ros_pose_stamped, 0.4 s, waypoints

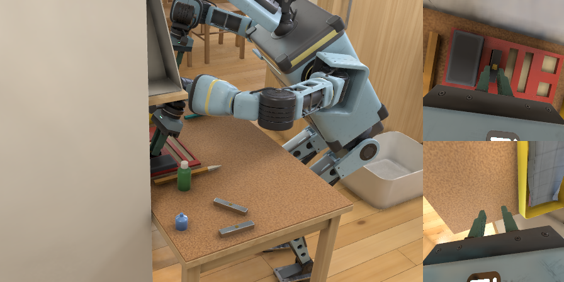R 517 -181 129, 21 -2 -98, 95 24 20, 35. L 652 244 31, 42 10 -90, 23 -97 0, 17. Base. Camera 845 1503 796, -25 -83 -50, -96 26 4
right_pose: {position: {x: 0.5171, y: -0.1806, z: 0.1291}, orientation: {x: 0.614, y: 0.782, z: 0.056, w: 0.092}}
right_gripper: {position: 0.0345}
left_pose: {position: {x: 0.6520, y: 0.2442, z: 0.0310}, orientation: {x: -0.969, y: -0.113, z: -0.219, w: 0.024}}
left_gripper: {position: 0.0171}
base: {forward: 0.0000, left: 0.0000, turn_left: 0.000}

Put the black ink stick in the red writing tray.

right_pose: {position: {x: 0.5171, y: -0.1808, z: 0.1290}, orientation: {x: 0.614, y: 0.782, z: 0.056, w: 0.092}}
left_pose: {position: {x: 0.6518, y: 0.2455, z: 0.0300}, orientation: {x: -0.969, y: -0.112, z: -0.219, w: 0.023}}
left_gripper: {position: 0.0129}
base: {forward: 0.0000, left: 0.0002, turn_left: 0.000}
